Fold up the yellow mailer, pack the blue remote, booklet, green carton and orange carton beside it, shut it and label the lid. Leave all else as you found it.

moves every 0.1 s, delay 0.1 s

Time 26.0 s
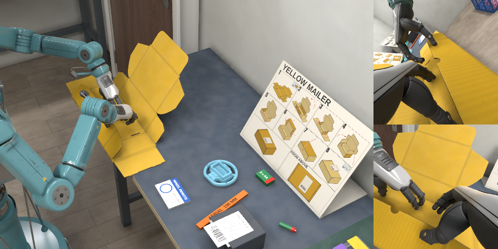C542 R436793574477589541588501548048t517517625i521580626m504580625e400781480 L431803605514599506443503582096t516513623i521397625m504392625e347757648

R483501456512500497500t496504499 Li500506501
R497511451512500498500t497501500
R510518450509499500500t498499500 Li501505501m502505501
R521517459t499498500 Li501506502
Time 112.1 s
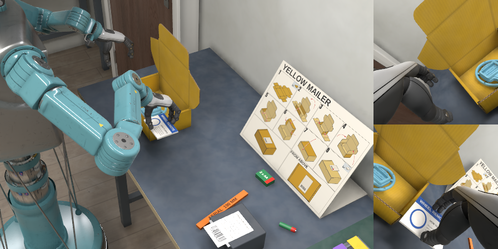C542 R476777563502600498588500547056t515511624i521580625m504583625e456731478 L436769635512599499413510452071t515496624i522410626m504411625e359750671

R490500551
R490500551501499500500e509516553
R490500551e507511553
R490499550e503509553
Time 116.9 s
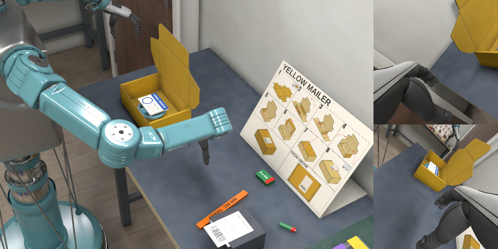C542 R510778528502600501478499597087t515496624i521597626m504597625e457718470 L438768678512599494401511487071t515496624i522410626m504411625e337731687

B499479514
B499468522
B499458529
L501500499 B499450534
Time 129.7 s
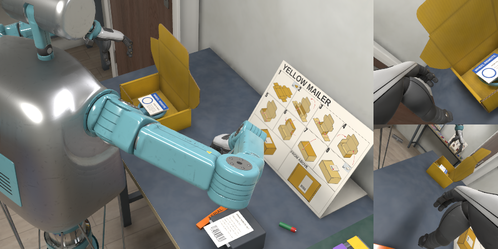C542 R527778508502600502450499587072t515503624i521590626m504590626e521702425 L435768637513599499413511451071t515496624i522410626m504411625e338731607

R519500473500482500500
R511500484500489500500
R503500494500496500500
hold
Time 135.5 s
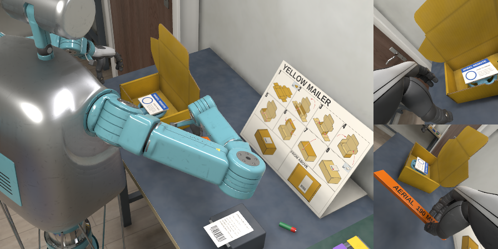C542 R506777540502600501498499600015t516529624i521558625m504558625e529720447 L431768612512599504438510422071t515496624i522410626m504411625e339740602

B500501499
B500508493
B500519482
B501532469
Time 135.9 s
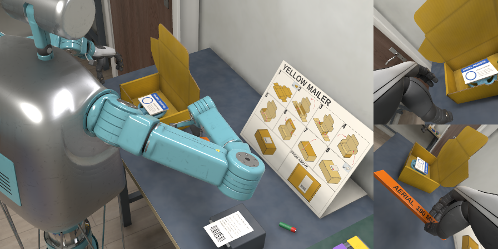C542 R505777539502600501499499600015t516529624i521558625m504558625e524720446 L431768612512599504437510423071t515496624i522410626m504411625e339740606

B502544457
R499500501 B503553449
B503558444
B503560442
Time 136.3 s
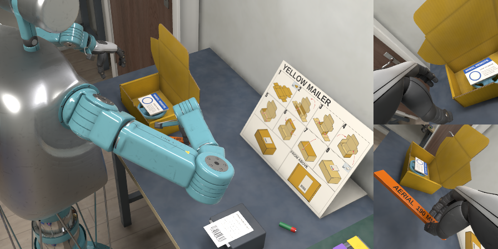C542 R493777539502600501515499599015t516529624i521558625m504558625e499720443 L432768623512599502425510435071t515496624i522410626m504411625e340740630

B503558443
B503553448
Rt501516495 B503546455
B502536465
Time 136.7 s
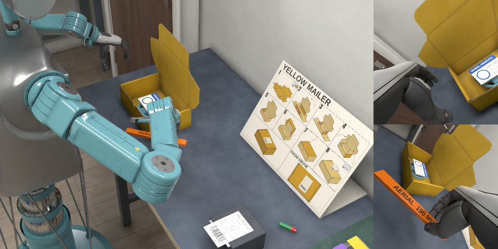C542 R483777540503600500530499596015t516529624i521558625m504558625e472720445 L435768632512599500416510446071t515496624i522410626m504411625e346740655

B501524477
B500510490
hold
hold
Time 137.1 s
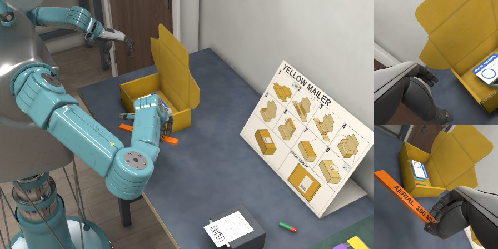C542 R479777541503600500535499594015t516529624i521558625m504558625e465720447 L437768636512599499413510451071t515496624i522410626m504411625e348740662

hold
hold
hold
hold
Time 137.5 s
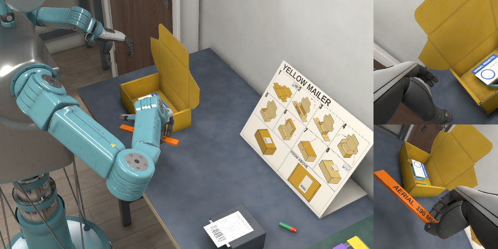C542 R479777541503600500535499594015t516529624i521558625m504558625e465720446 L437768636512599499413510451071t515496624i522410626m504411625e348740662

R499500520500508500500
R497500540500516500500
R496500548500519500500
R497499548500519500500
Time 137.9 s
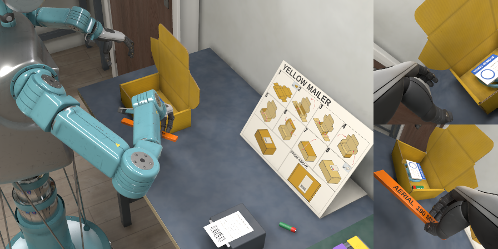C542 R478778554502600499552500586015t516529624i521558625m504558625e470730461 L437768636512599499413510451071t515496624i522410626m504411625e348740662

R497499547500519499500
R496499547500519499500
R496500548500519499500e501516564
R496500548500519499500e497511564
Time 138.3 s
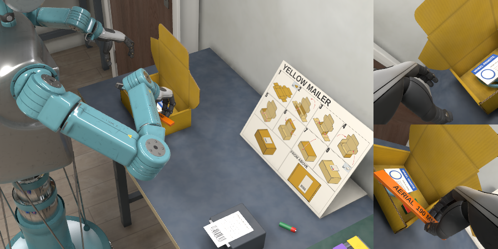C542 R477777575502600498574500567015t516529624i521558625m504558625e473739487 L437768636512599499413510451071t515496624i522410626m504411625e348740662

R496499547500519499500e492508562
R496501544500517500500e488505557
R498512527501510500500e489506533
R499524509e492509508
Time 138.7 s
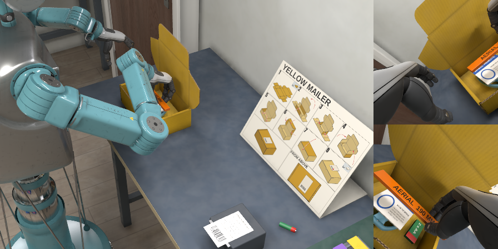C542 R475779592502600498587500548015t516529624i521558625m504558625e468742510 L436768636512599499413510451071t515496624i522410626m504411625e348740662

R500530500500500499500
R501529499
R500524500
R500517500
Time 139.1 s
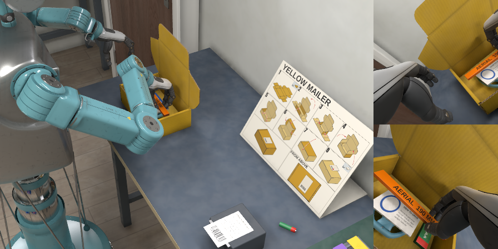C542 R475791592502600498588499548015t516529624i521558625m504558625e466747509 L437768636512599499413510451071t515496624i522410626m504411625e348740662

R500509499
R500503499t500516495m500495497
hold
hold
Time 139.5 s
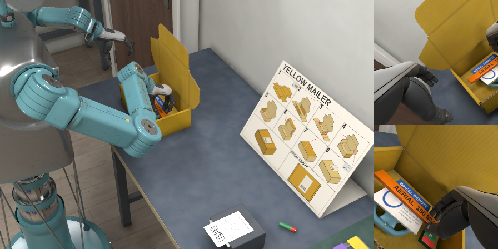C542 R475793592502600498588499548015t516529624i521558625m504558625e465747508 L437768636512599499413510451071t515496624i522410626m504411625e348740662

hold
hold
hold
hold
Rt500508498i500495498m500497499 L515488510502500499500t501505500i500495500m500495500
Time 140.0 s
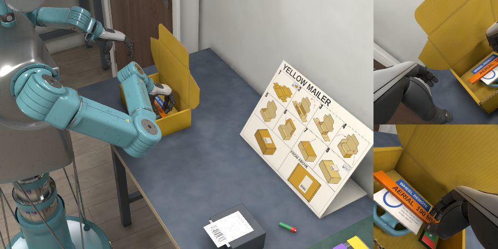C542 R475793592502600498587499548015t515529624i521558625m504559625e465747508 L437768636512599499413510451071t515496624i522410626m504411625e348740662

Rt501500500i500499500m500499500 L530476519503500498500t501506500i500494500m500494500
R501500500t500499500i500501500m500501500 L537471523503500498500
R500497499t500499500i500502500m500502500 L536472523504500498500
R499484499t500499500i500502500m500503500 L535472523504500498500
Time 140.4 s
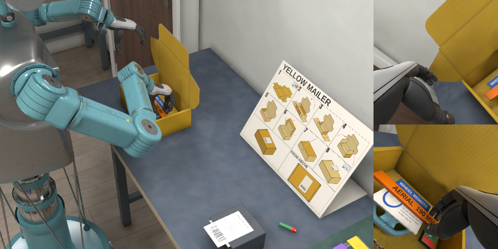C542 R475793592502600498587499548019t516526624i521560626m504560625e465747508 L451757645515599504414515452082t515502624i522405626m504405625e360737662

R499471498t500498500i500503500m500503500 L535471523504500498500
R497464495t500492500i500511500m500510500e510487500 L536471523504500498500
R494467490500499501500t500488500i500516500m500514500e510488495 L535474518504500497500
R495479483499489501500t500484500i500519500m500515500e511490481 L532484493
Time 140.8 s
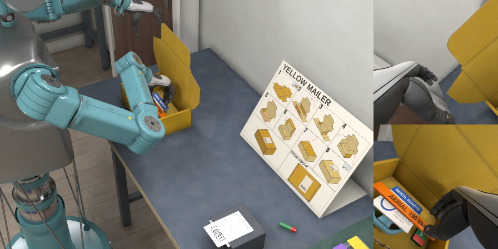C542 R474779590502600498587499549035t515520625i521570626m504570625e469743507 L466745655517598509414519453082t515502624i522405626m504405625e373732662

R498493476497479502500t500483500i500518500m500516501e512491466 L529495466
R501499473497474502500t500482500i500517500m500518500e512489459 L528500452
R501500475497473503500i500513500m500516500 L528501450
R501500476497473503500t500494499 L527501451e538498473
